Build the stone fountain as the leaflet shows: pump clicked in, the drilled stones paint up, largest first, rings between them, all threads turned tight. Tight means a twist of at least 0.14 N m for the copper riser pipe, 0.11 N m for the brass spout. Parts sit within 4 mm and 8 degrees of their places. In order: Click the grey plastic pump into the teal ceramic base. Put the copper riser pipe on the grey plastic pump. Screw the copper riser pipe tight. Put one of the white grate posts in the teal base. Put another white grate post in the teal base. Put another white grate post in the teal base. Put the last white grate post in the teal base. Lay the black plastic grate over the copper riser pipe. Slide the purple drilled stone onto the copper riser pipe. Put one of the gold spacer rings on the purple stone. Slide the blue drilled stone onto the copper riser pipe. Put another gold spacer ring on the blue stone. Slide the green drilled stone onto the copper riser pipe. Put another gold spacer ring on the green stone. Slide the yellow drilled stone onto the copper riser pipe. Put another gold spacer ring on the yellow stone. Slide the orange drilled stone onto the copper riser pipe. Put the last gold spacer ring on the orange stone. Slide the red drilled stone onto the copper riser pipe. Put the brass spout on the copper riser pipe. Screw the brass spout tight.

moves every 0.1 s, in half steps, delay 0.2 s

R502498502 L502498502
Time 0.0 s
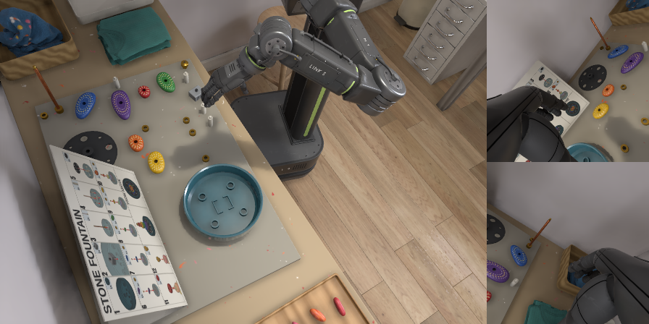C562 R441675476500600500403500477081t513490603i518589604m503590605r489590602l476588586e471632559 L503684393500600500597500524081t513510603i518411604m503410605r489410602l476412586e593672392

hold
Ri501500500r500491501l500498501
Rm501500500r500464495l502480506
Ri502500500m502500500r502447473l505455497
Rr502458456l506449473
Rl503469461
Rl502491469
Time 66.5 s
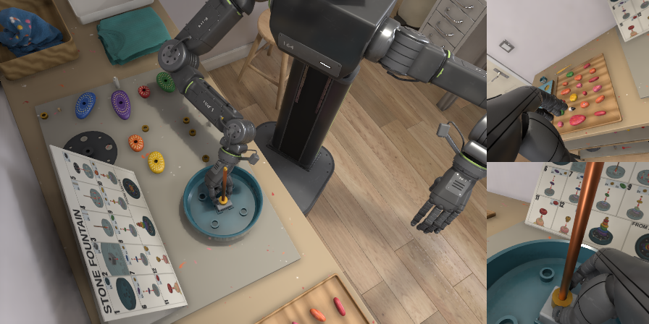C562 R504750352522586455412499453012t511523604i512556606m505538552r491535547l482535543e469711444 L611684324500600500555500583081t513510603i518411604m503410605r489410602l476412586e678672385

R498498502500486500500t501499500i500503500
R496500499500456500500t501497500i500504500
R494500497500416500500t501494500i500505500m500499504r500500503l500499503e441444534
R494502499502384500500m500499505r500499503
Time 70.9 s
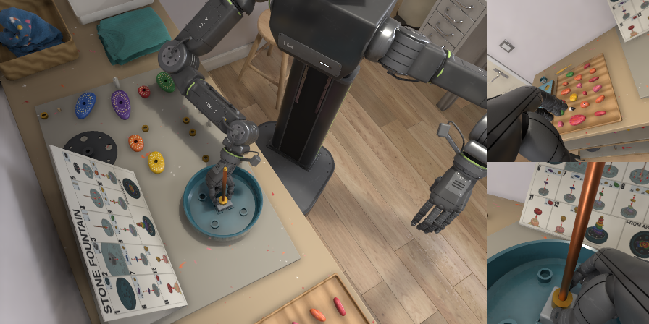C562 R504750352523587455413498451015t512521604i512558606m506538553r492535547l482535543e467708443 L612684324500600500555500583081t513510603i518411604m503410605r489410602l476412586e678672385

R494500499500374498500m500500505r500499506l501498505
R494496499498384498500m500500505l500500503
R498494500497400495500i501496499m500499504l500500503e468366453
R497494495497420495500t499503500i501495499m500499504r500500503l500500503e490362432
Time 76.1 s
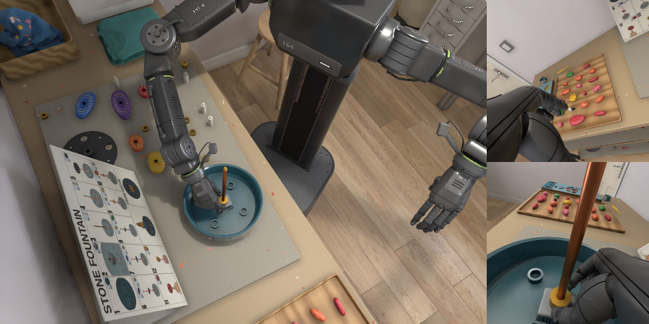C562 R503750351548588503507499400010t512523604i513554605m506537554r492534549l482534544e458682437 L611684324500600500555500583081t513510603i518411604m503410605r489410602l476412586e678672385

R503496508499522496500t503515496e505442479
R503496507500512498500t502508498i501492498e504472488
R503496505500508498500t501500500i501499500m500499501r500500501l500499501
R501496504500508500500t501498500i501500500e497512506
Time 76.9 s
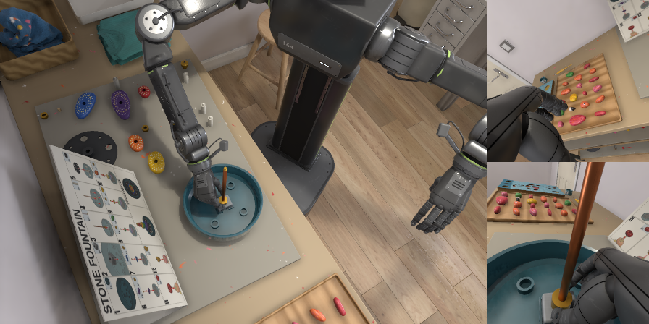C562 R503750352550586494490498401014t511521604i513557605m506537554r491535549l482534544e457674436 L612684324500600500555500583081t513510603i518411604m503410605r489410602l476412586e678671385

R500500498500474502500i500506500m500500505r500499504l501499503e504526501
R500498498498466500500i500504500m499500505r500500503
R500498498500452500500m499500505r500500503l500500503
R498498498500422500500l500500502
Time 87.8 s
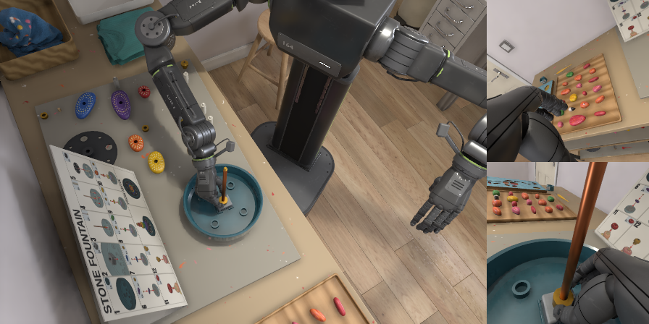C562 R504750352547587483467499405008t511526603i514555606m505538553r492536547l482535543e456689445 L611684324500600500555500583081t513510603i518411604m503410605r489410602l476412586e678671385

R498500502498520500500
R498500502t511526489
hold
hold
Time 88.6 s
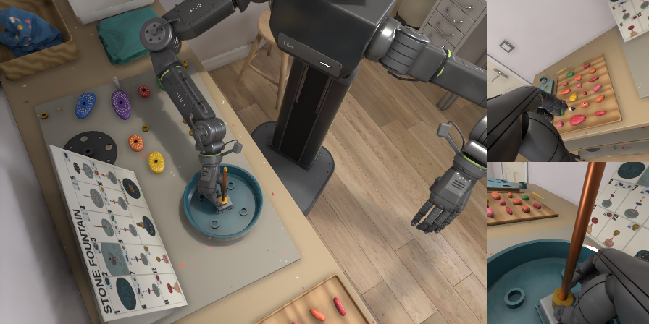C562 R504750352544586476454498411009t510525603i512555605m505538553r492536547l482535543e457695447 L612684324500600500555500583081t513510603i518411604m503410605r489410602l476412586e678671385

R497500504500498500500i501501500
Rt500499500i501502500
Rt500498500i501502500
Rt500494500i501505500m500500501r500499501l500499501
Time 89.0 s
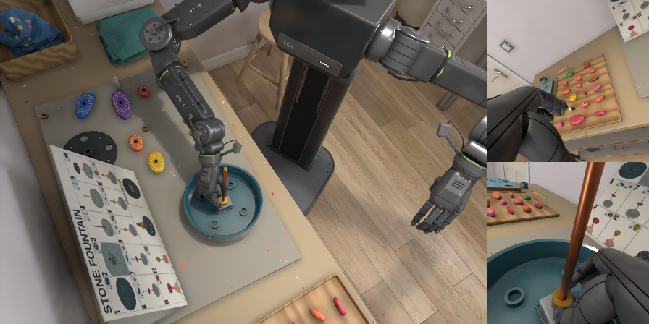C562 R503750352544586477455499411012t510523604i514557606m505538553r492536547l482535543e457694447 L611684324500600500555500583081t513510603i518411604m503410605r489410602l476412586e678671385

Rt501492501i499506500m500499505r500498503l501498502
Rt502492501i499504500m500499506r500499505l500499504
R500498502t503494501m500499506l500499503
R498496502m500500504r500500502
R491482507500496500500t500501500m500500503r500500502l500500501
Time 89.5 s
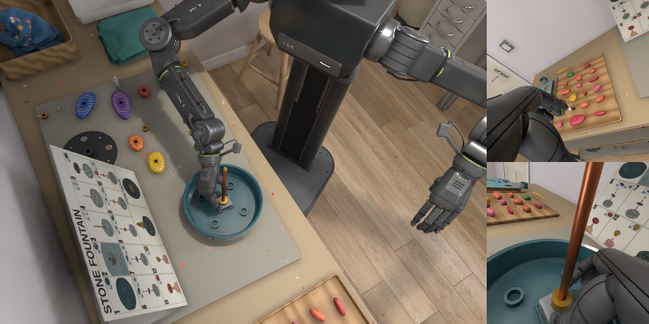C562 R503750352544587476455499411022t512515604i513563606m505536558r492534551l482533546e457694447 L611684324500600500555500583081t513510603i518411604m503410605r489410602l476412586e678671385

R482464516500494500500i499498500r500500503l501500503e480464509
R469444532502486498500t499503500i499499500r500500502l500500501
R462434551507476497500r500500502l500500501
R454432580508466499500t500502500l500500501
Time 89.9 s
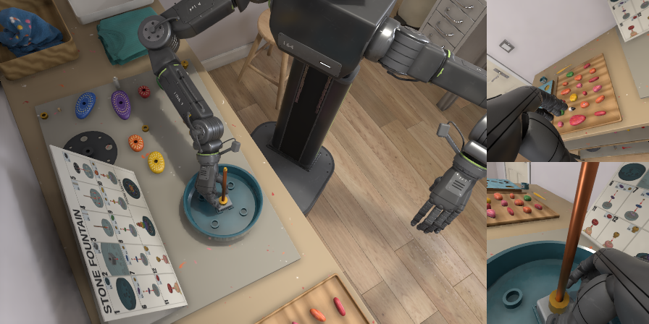C562 R502747353545587477457499410022t513515605i513562606m505536562r492534554l482533548e454690449 L611684324500600500555500583081t513510603i518411604m503410605r489410602l476412586e678672385

R455436605510458501500
R458446623507452505500
R465458632507448507500
R472474637505446511500
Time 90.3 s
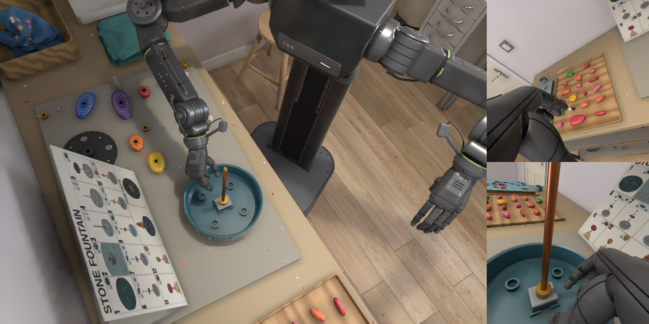C562 R495737366547588489474502404020t513517605i512562606m505536562r492534555l482533549e447675460 L611684324500600500555500583081t513510603i518411604m503410605r489410602l476412586e678672385

R478484642502444512500
R481492645500442514500
R481498649500438516500
R480502651498434516500
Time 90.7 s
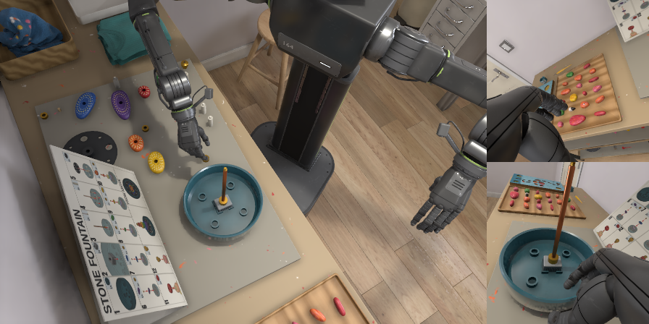C562 R490733388542591504502503400020t513517605i512562606m505536562r492534555l482533550e445669478 L611684324500600500555500583081t513510603i518411604m503410605r489410602l476412586e678672385

R480506651495430518500
R478510652492428517500
R474514652490426515500
R470516651490424515500
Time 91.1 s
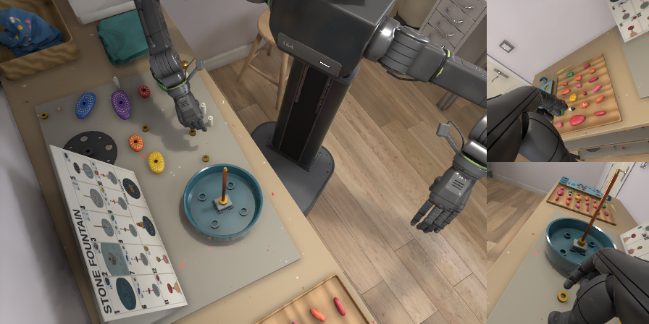C562 R486733411529595514536503407020t513517605i512562606m505536562r492534555l482533550e448669497 L611684324500600500555500583081t513510603i518411604m503410605r489410602l476412586e678671385

R466518651488424514500
R458518652486424512500
R452520653484426510500
R446520650485430506500e557494585 Le498500500
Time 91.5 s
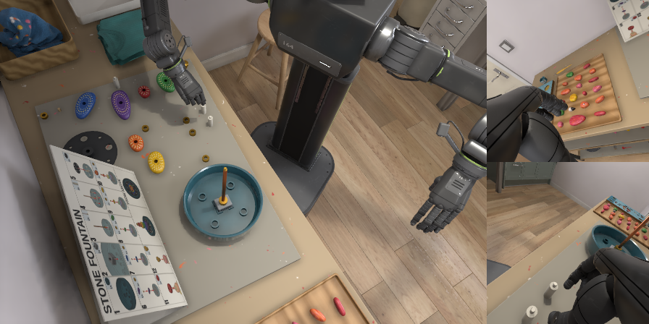C562 R481736435514598516569502428020t513517605i512562606m505536562r492534555l482533550e455668514 L611684324500600500555500583081t513510603i518411604m503410605r489410602l476412586e678671385

R448522640487434504500
R458528609490446503500
R473536577494458499500
R486530542500472500500
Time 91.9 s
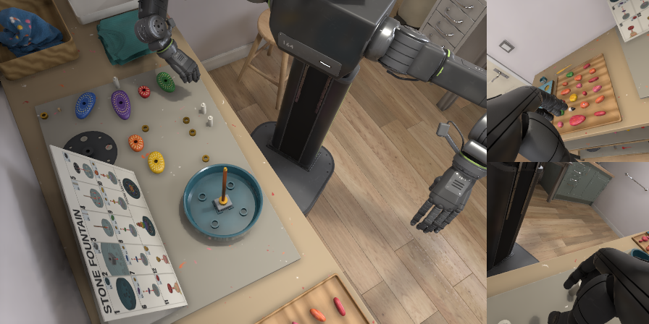C562 R472740458505599511591500458020t513517605i512562606m505536562r492534555l482533550e463666526 L611684324500600500555500583081t513510603i518411604m503410605r489410602l476412586e678671385

hold
R497508508
R499502504
hold
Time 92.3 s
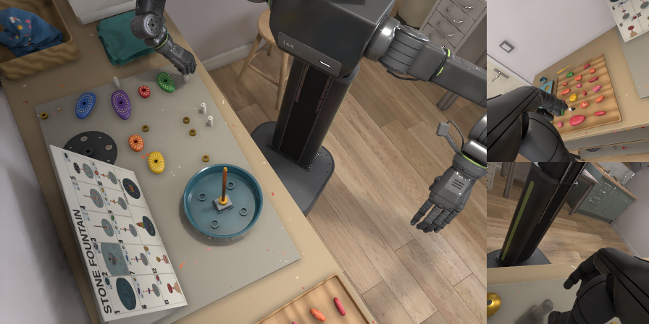C562 R469744465503599510596500472020t513517605i512562606m505536562r492534555l482533550e463667526 L611684324500600500555500583081t513510603i518411604m503410605r489410602l476412586e678671385

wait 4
R502500500
hold
hold
hold
R500512502498500500500
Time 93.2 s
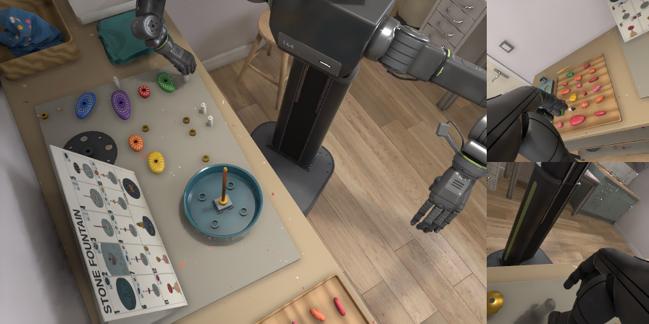C562 R470744465503599511596500473020t513517605i512562606m505536562r492534555l482533550e463667526 L611684324500600500555500583081t513510603i518411604m503410605r489410602l476412586e678671385

R499524504
R499536506498502500500
R499544506t500503500i500495500
R499544506t500505500i500493500
R501538506t500505500i500492500
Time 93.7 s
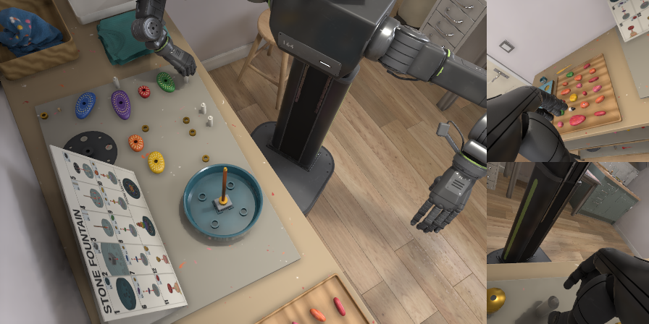C562 R469748465503599510596499472020t513517605i512562606m505536562r492534555l482533550e461667524 L611684324500600500555500583081t513510603i518411604m503410605r489410602l476412586e678671385

R501526504t500505500i501492500
Rt500505500i501492500
Rt500504500i501492500
Rt500505500i501494500
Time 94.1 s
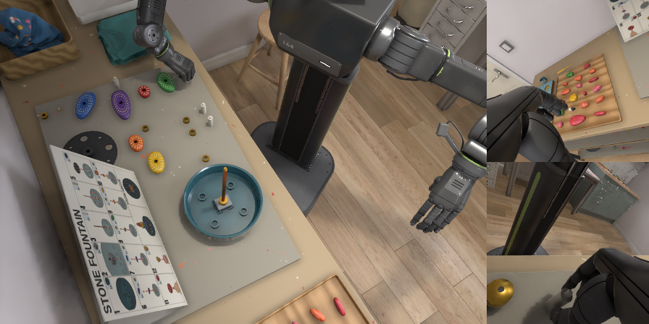C562 R469754466504599510596499472009t513523605i513552606m505536562r492534555l482533550e460667522 L611684324500600500555500583081t513510603i518411604m503410605r489410602l476412586e678671385

Rt500504499i501494498
Rt500508497i501489495m500500498r500500498l500500499
Rt501512496i502485494m500500497l501500498
Rt501513496i502487495r500500497
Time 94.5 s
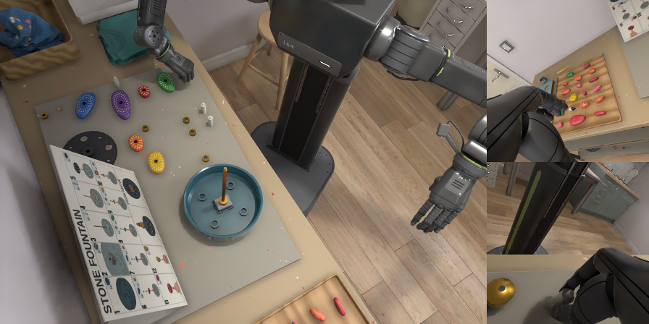C562 R469754466503599510596499472006t513524605i514549607m505536562r492534555l482533550e460667522 L611684324500600500555500583081t513510603i518411604m503410605r489410602l476412586e678671385

Ri502488496m500500497l501501498
Rr500500498l501500498
Rm500500497r500500498l500500498
hold
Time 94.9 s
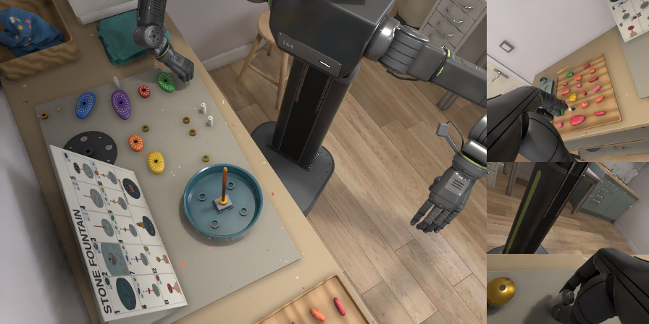C562 R469754466503599510596499472005t513525604i513548606m505537558r492534552l483533547e460667522 L611684324500600500555500583081t513510603i518411604m503410605r489410602l476412586e678671385

R502496500i502488495m500500497r500500498l500500498
R502480498500502500500
R506458489500506500500m500500498r500500498l500501498
R518436460500518500500
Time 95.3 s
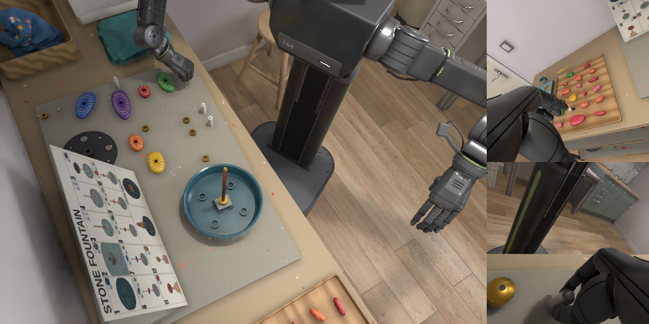C562 R469754466503599510596499472005t513525604i513548606m505537555r492534550l482533545e460667522 L611684324500600500555500583081t513510603i518411604m503410605r489410602l476412586e678671385

R531422424500528500500m500501498r500501498
R544422389500538500500
R554430364500542500500
R560442349500546500500
